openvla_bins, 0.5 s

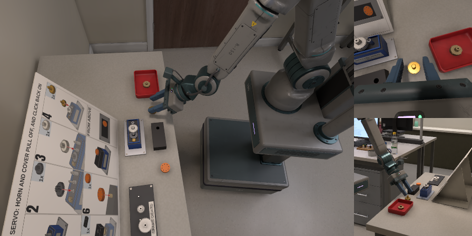R -83 -49 761, -78 27 57, 6 -87 50, 40. Camera 688, 9 -49 -87

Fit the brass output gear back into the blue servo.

127 134 138 128 128 128 93
